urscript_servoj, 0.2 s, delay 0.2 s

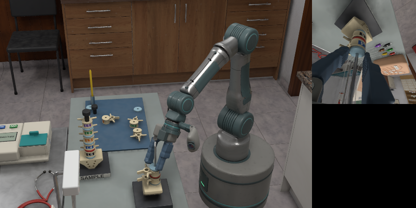R joints -37 -1 120 12 28 -7, 429 328 1014, 38 41 -83, -60 79 11, 40. Torso joints 34. Base. Camera 614 1538 2044, -12 -84 -53, -99 14 0
servoj([-0.6416, -0.0211, 2.0949, 0.2062, 0.4895, -0.1283])
rq_move(141)
set_torso([0.034])
set_base([0.000, 0.000, 0.0000])

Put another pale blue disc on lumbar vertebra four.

servoj([-0.6429, -0.0222, 2.0951, 0.2056, 0.4905, -0.1268])
rq_move(104)
